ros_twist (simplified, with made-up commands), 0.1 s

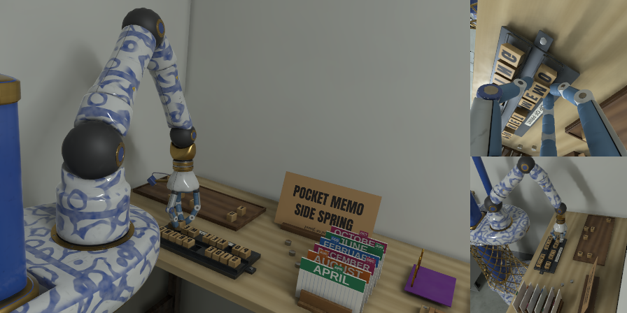R 445 57 44, -7 -14 -99, 100 -1 -7, 21, tips 0 -35 146, 9 5 147, -9 5 146. Base. Camera -483 -601 611, 84 46 -30, 51 -86 10

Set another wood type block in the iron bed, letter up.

twist: {linear: {x: -0.005, y: -0.012, z: -0.007}, angular: {x: 0.38, y: -0.19, z: 0.01}}
gripper: {position: 0.006}
thumb: {thumb_x: 0.000, thumb_y: 0.000, thumb_z: 0.000}
index: {index_x: 0.000, index_y: 0.000, index_z: 0.000}
middle: {middle_x: 0.000, middle_y: 0.000, middle_z: 0.000}
cmd_vel: {linear: {x: 0.000, y: 0.000}, angular: {z: 0.00}}
